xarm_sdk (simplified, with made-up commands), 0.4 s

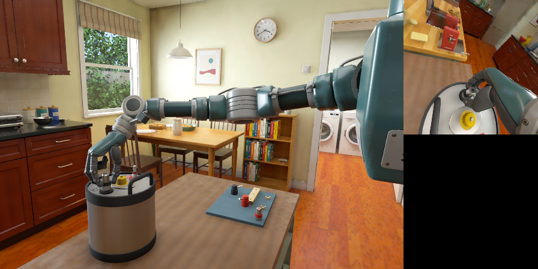R 695 44 1043, -12 8 -99, 46 89 1, 21, tips 15 29 125, 24 65 126, 6 65 126, -10 40 66, -22 39 59. Base. Camera 147 521 1310, 46 -87 -19, -88 -47 2
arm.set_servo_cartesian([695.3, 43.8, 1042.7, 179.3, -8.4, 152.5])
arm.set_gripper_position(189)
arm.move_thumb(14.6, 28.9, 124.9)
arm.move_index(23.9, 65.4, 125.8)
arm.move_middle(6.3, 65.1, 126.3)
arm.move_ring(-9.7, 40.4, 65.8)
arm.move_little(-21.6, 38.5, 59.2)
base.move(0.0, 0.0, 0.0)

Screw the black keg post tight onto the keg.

arm.set_servo_cartesian([695.3, 43.8, 1042.4, 179.7, -8.4, 144.7])
arm.set_gripper_position(35)
arm.move_thumb(15.9, 39.8, 121.9)
arm.move_index(22.9, 58.7, 124.3)
arm.move_middle(6.3, 58.3, 122.8)
arm.move_ring(-9.7, 40.4, 62.0)
arm.move_little(-20.4, 39.7, 55.9)
base.move(-0.1, -0.1, 0.0)
